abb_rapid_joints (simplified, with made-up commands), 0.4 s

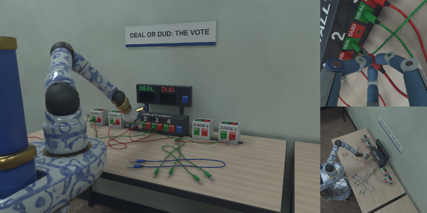R joints -48 59 -49 111 -42 -27 -100, 650 69 71, 67 -2 -74, -74 3 -67, 9, tips 0 -11 143, 12 5 144, -12 5 144. Torso joints 506. Base. Camera -575 -671 489, 88 43 -21, 44 -90 -2
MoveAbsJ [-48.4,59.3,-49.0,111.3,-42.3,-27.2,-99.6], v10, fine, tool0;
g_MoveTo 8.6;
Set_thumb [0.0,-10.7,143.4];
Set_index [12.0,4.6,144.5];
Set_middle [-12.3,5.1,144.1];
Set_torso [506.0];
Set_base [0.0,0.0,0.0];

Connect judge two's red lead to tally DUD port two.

MoveAbsJ [-45.0,64.3,-48.4,106.3,-40.5,-29.2,-100.0], v100, fine, tool0;
g_MoveTo 0.0;
Set_thumb [0.0,-9.1,142.5];
Set_index [-0.8,2.3,137.8];
Set_middle [0.7,4.2,138.1];
Set_base [0.0,-0.2,0.0];
